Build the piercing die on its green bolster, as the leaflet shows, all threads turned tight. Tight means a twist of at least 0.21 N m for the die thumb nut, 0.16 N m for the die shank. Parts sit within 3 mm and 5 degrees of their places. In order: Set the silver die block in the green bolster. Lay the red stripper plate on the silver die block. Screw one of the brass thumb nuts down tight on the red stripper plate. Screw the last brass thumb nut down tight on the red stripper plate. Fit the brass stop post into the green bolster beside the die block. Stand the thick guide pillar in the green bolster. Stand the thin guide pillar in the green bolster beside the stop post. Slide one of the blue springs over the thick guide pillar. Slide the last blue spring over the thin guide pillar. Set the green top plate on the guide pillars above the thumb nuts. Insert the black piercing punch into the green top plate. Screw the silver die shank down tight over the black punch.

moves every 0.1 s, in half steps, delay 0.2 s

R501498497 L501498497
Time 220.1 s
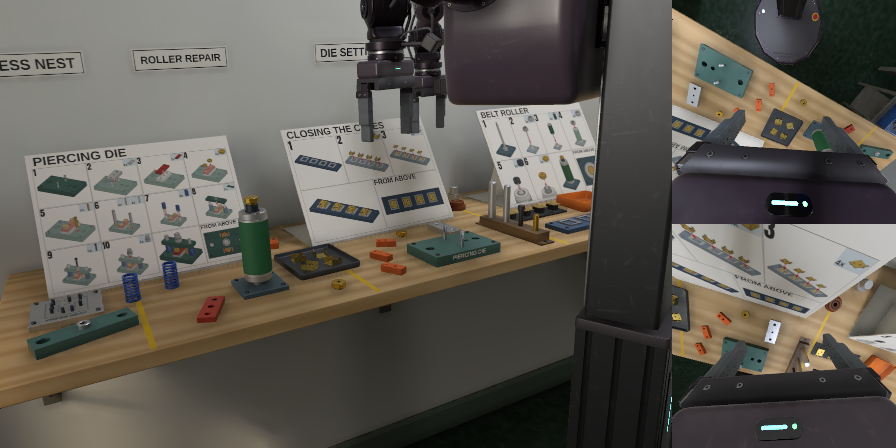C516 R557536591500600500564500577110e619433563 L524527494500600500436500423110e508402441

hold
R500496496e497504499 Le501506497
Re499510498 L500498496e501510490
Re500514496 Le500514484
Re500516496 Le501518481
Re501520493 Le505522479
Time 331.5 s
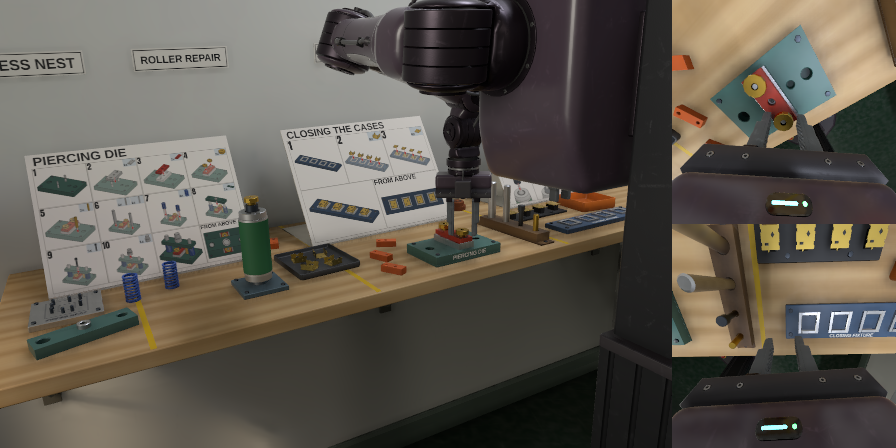C516 R629577558500600500586500550030e689486521 L565585525500600500600500498036e507487488

L500498496500390500500e505498502
L498500496500388500500e505502502
L498500496501388502500e501502502
L498500496500390500500e498508501
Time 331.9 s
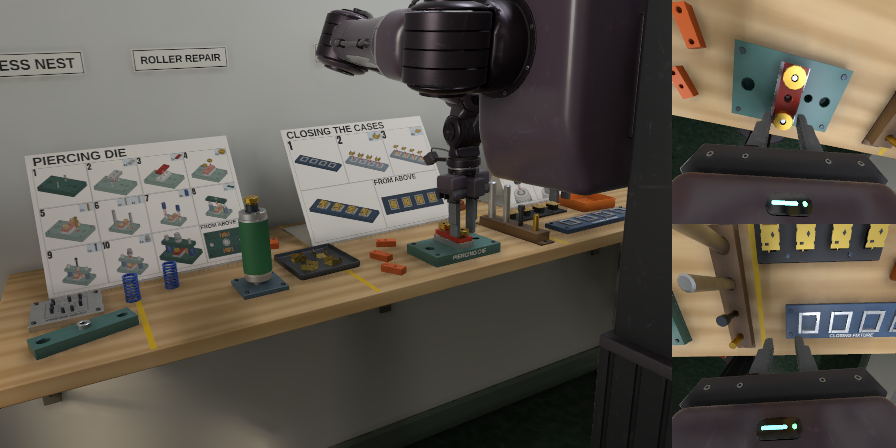C516 R629577558500600500586501550030e689486521 L565585525500600500568500574036e507486488

L501498497500390500500e501502502
L499500498500388500500e505500502
L501498497500388500500e503502501
L499498498500390500464e503498501
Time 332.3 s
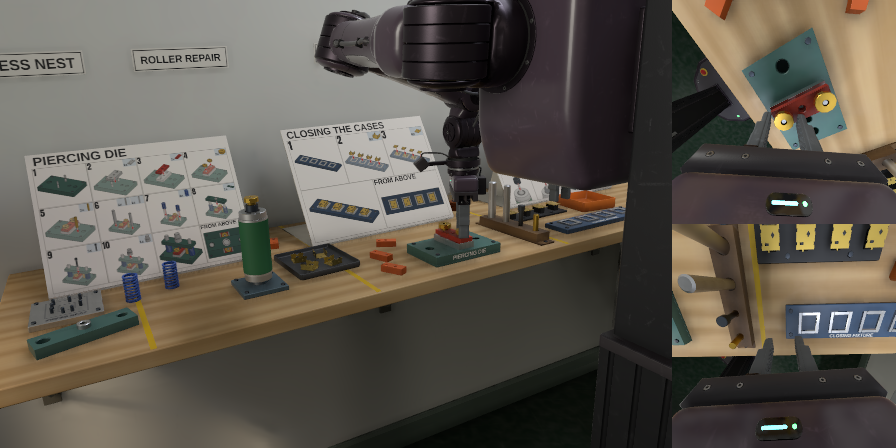C516 R629577558500600500586500550030e689485521 L565585525500600500490500599036e507487488

L499498498500418500500e508494502
L498498496500462500500
hold
hold
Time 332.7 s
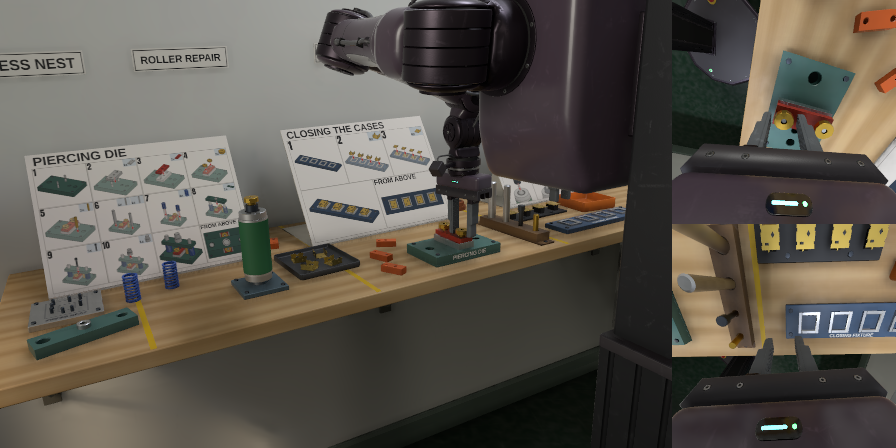C516 R629577558500600500586500550030e689486521 L565585525500600500436500577027e507486488

hold
hold
L500498496500532500500
L500498496500580500500
L500498496500610500500
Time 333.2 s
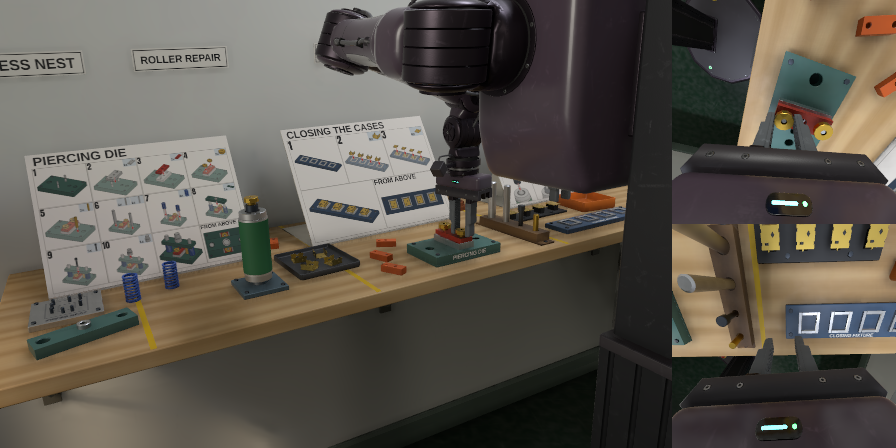C516 R629577558500600500586500550030e689486521 L565585525500600500444500583026e507485488

L498498496500618500500e522460502
L499498498500618500500
L499498498500618500500
L499498498500618500500
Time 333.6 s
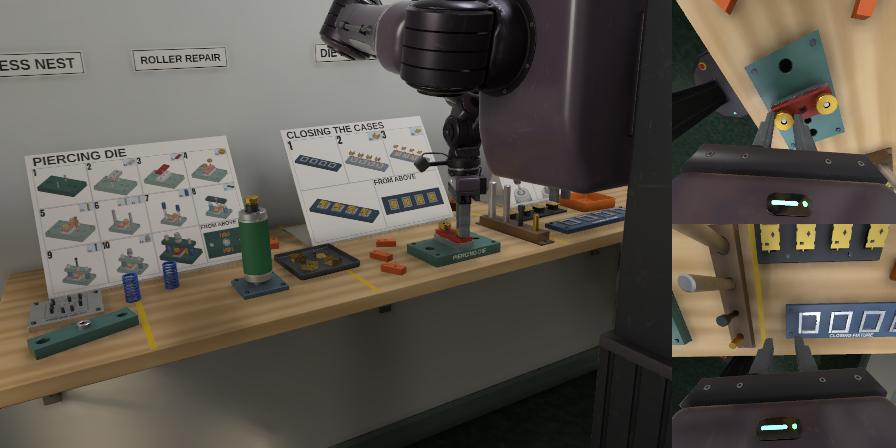C516 R629577558500600500586500550030e689486521 L565585524500600500526500596026e511478488

L499498498500618500500e530464500
L499498498502618499500
L500498500502618499500
L500498500502618499500e518486499
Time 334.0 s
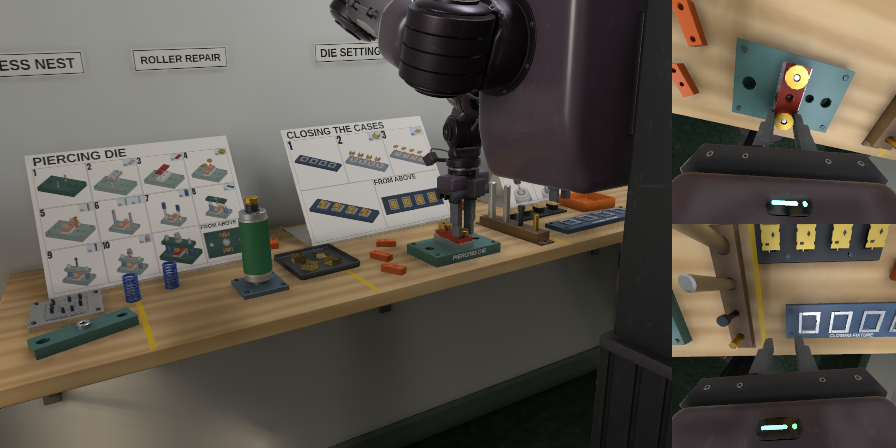C516 R629577558500600500586500550030e689486521 L565585524500600499592500539026e516470488

L500498500502618499500e507498501
L500498500502618499500e503502501
L502498499502618499500e499506503
L502498499501618497500e499508503
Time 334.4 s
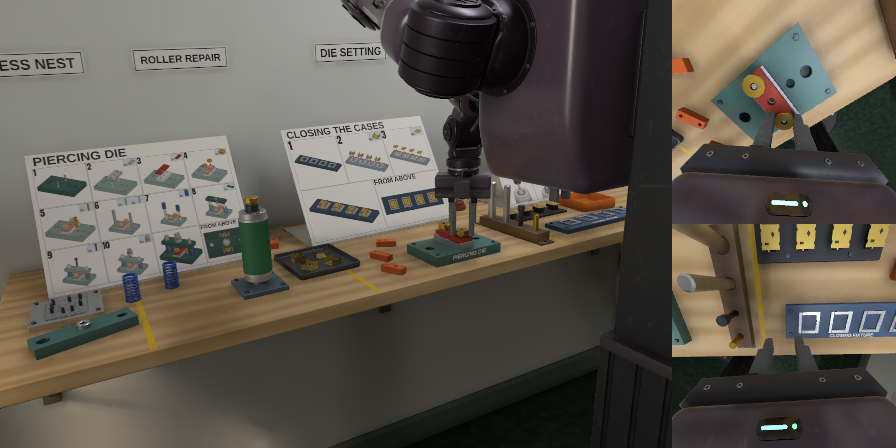C516 R629577558500600500586500550030e689486521 L564585524499600499588500453026e519467487

L502498499499618498500e503500501
L502498499499604498500e499508503
L504498498499582498500e489520504
L504498498499568498500
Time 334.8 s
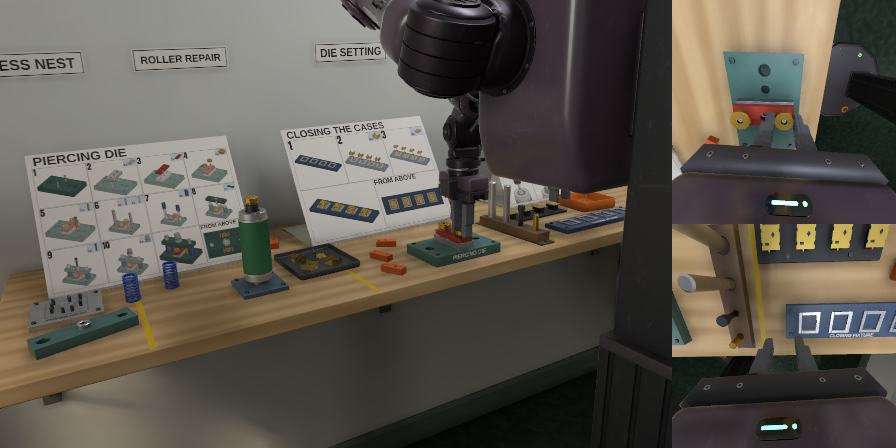C516 R629577558500600500586500550030e689486521 L564585524499600500522500402026e518468487

L504498498499566498500e501504502
L504498498502566499500
L503498496502566499500e499510503
L501498497500566500500
